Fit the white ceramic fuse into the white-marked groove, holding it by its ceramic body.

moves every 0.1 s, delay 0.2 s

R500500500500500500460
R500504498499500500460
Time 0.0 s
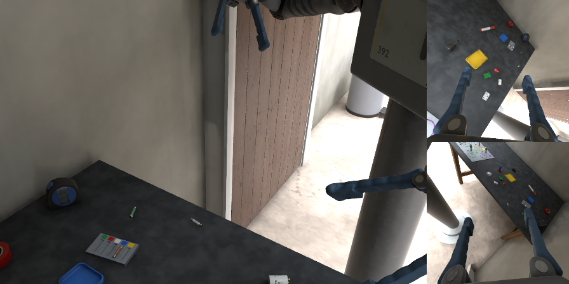C533 R516585488501564423415460466124e558590593 L538599340432567529504464593124e643613325

R500510494499500500460
R499520488498500501500
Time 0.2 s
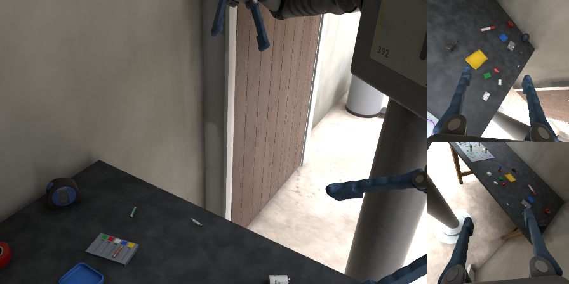C533 R516585488501564423415460466124e558590593 L538599340432567529504464593124e643613325

R498529482497500501500
R497538475496500502460
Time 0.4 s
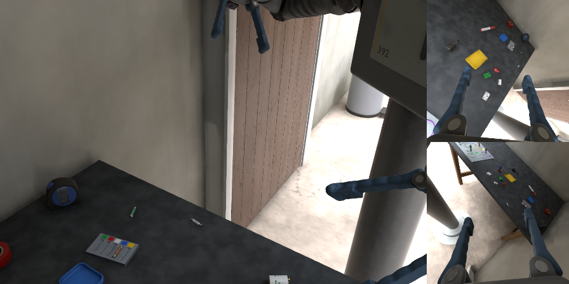C533 R516589485501563422415459466098e558592593 L538599340432567529504464593124e643613325

R495544469496499502460
R493547463498499503460e491518487
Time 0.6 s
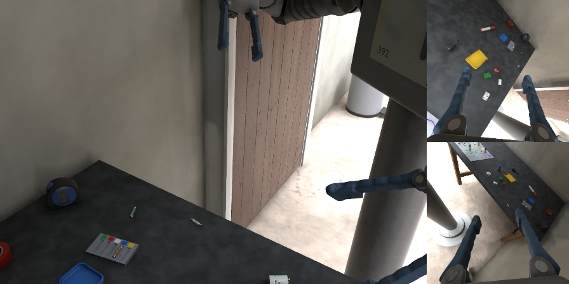C533 R515596481501561421416458467084e559595591 L538599340432567529504464593124e643613325

R491547458501498503460e480517482
R489545455504498503460e468518474
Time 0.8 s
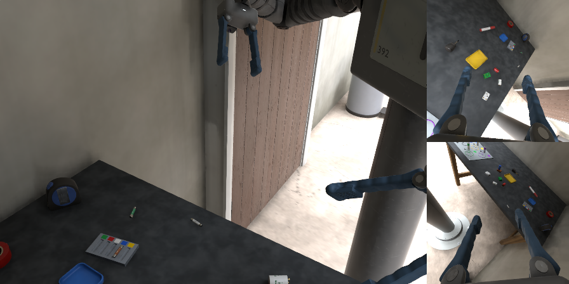C533 R514604474501560420417456466075e558599590 L538599340432567528504464593124e643612325

R487542453506497503500e460521464
R484540452509496502500
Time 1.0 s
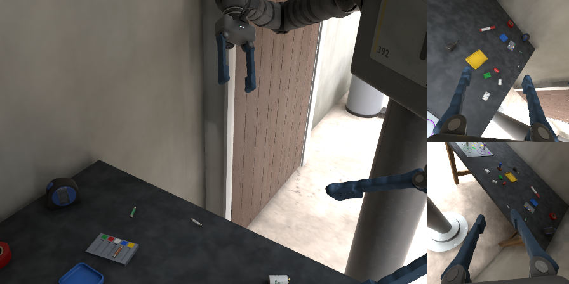C533 R513610468501561421418456465043e553602586 L538599340432567528504465593124e643612325

R482538450512495502500
R480536449515495502500
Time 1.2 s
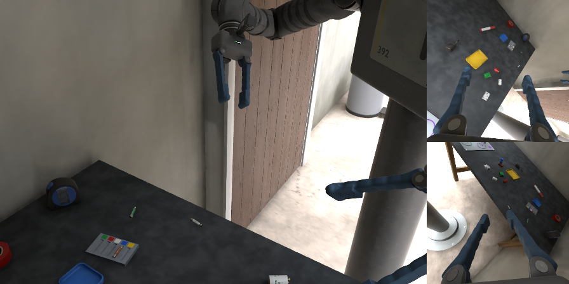C533 R510617460502564424419456461043e546606579 L538599340432567528504465593124e643612325

R479534449517494502500
R479532451520494502500
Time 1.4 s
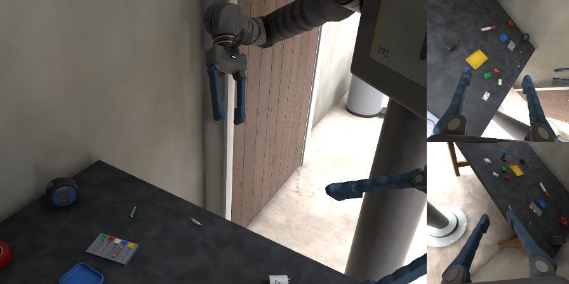C533 R506625449505572431421460453043e536608569 L538599340432568528504465593124e643612325

R478530453521494501500
R498503502501500500500 L499500501500500500500
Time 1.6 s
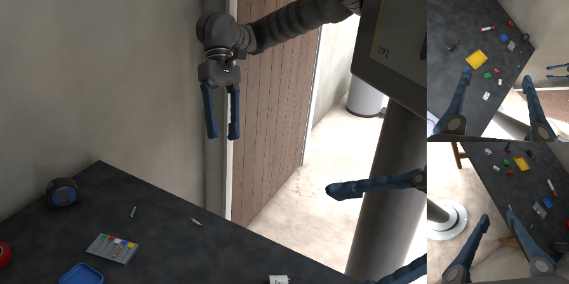C533 R505628446506575434422462450043e530609561 L538599340432567529504464593124e643612325

R498503500 L499500501
hold
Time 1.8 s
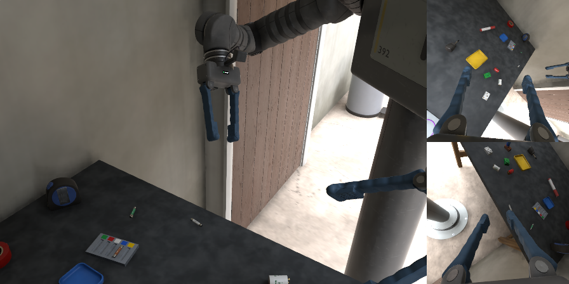C533 R505628446506575434422462450043e530609561 L538599340432567529504464593124e643612325

hold
hold
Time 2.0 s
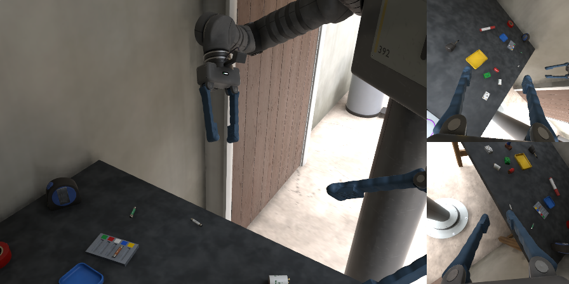C533 R505628446506576435422463450043e530609561 L538599340432567529504465593124e643612325

R499501500e501504498
Re503509495
R499501500e505513492
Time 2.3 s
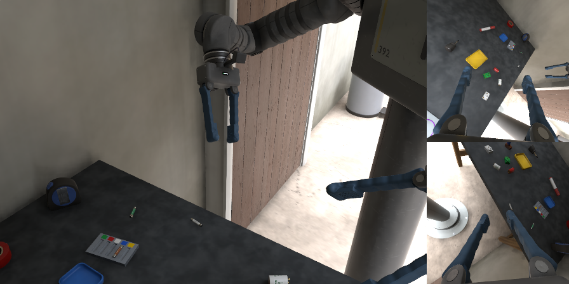C533 R505628446506576435422463450043e530609561 L538599340432567528504465593124e643612325

Re505513492
R500500500 L500500500
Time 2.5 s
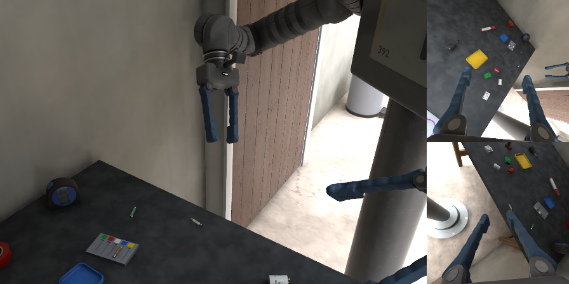C533 R504629446506576435422463449043e531611560 L538599340432567528504465593124e643612325

hold
hold
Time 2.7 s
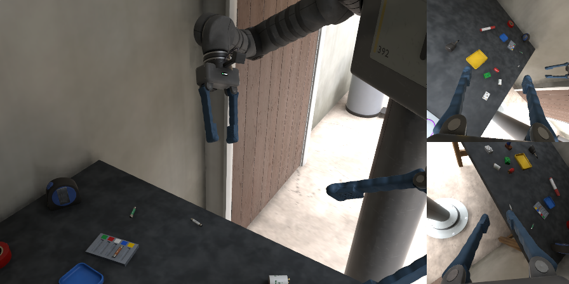C533 R504629446506575435422463450043e532613558 L537599340432567528504464593124e643612325

L500500500
R500500500
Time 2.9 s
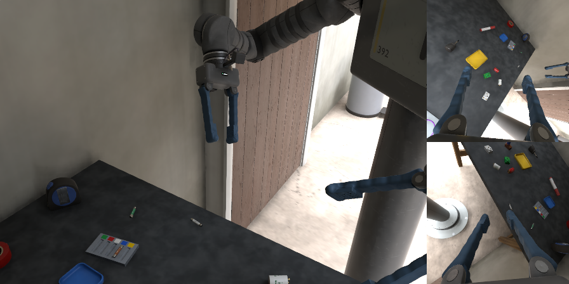C533 R504629446506575435422463450043e532613558 L538599340432567529504465593124e643612325

Re505512492
Re509521485
Re512528478
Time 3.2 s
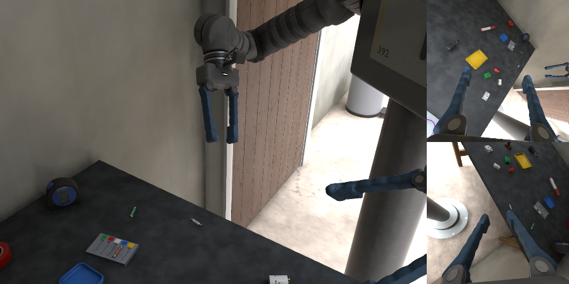C533 R504629446506576435422463450043e532614558 L538599340432567529504465593124e643612325

Re511524480
hold
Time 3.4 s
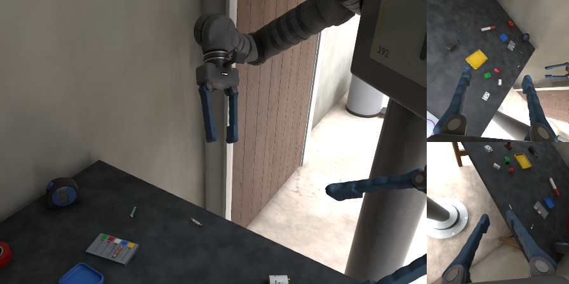C533 R504629446506575435422463450043e534619554 L538599340432567528504465593124e643612325

hold
hold
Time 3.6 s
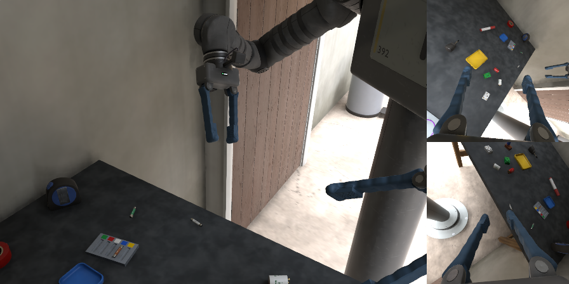C533 R504629446506575434422463450043e536622551 L538599340432567528504465593124e643612325

hold
R497502494
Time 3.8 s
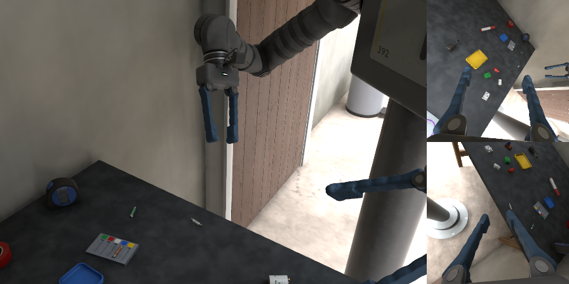C533 R504629446506575435422463450043e536622551 L538599340432567528504465593124e643612325

R493504487
R488508477504499500500
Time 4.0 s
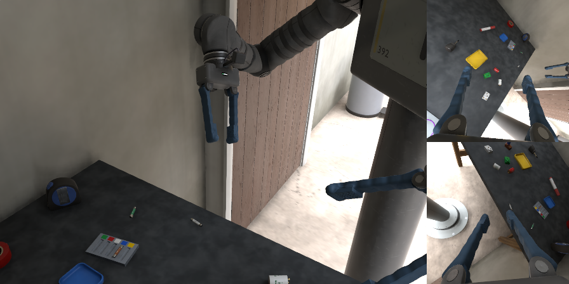C533 R504629446506575435422463450043e536622551 L538599340432567528504465593124e643612325

R485512470508498500500
R482516465513496500500
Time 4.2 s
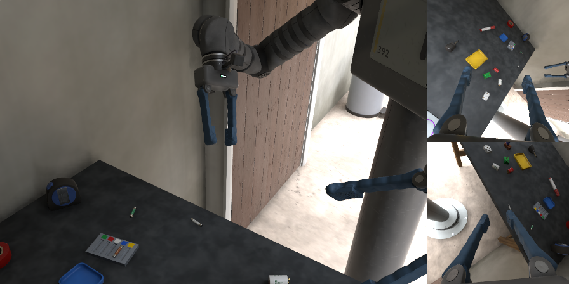C533 R503630442507576435422463449043e534622548 L538599340432567528504465593124e643612325

R481519463516495499500
R481521464519494500500e458466450
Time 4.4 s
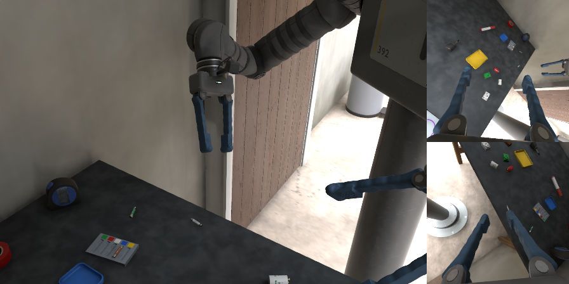C533 R499634435509582443424469444043e527620541 L538599340432568528504465593124e643612325

R482523466520494500500e460461450
R484524471520494500500e466459452
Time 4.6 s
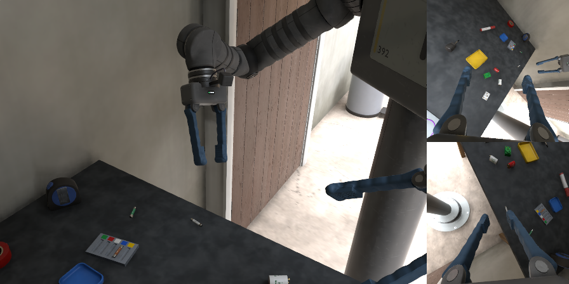C533 R495637429512587453426476437043e520615532 L538599340432568528504465593124e643612325

R486524475519495500500e474465452
R489523480517495500500e481469456
